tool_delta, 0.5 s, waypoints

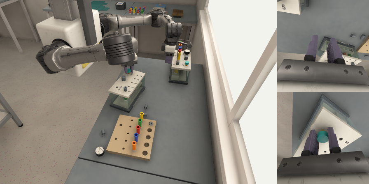R -55 591 850, 0 100 0, 95 0 33, 24. L 178 522 857, 0 100 0, -24 0 -97, 26. Base. Camera 739, 0 67 74, 100 -1 0

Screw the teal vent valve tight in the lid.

R500500500500500502510 L500500500 B500500500
